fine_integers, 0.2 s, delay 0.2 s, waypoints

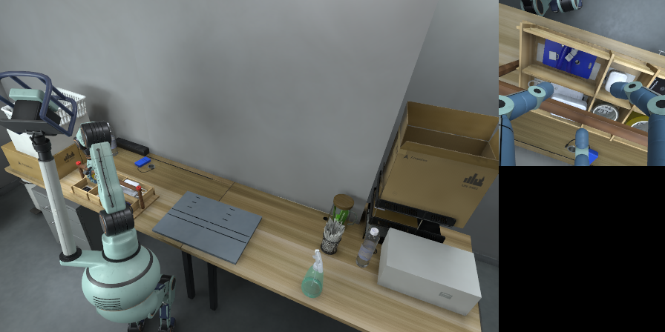R 346 244 193, 3 -16 -99, 59 80 -11, 76, tips 0 -46 147, 40 23 146, -40 23 147. Base. Camera -970 -589 1329, 80 2 -60, 6 -100 4
34627,24426,19309,9457,29029,-2218,7598,0,-4604,14659,3983,2313,14632,-3966,2308,14690,0,0,0

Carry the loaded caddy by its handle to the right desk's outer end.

38451,25768,19071,17142,25610,-1396,7617,0,-4627,14661,3950,2298,14715,-3942,2265,14704,-33,-52,0
